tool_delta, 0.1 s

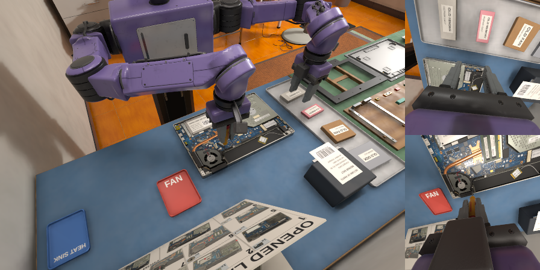R 44 452 355, -1 100 0, 93 1 37, 16. L 304 469 540, 0 100 0, 46 0 -89, 50. Base. Camera 1390, -3 78 62, 100 4 0

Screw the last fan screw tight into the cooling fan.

R500501500500500415484 L500500500 B500500500
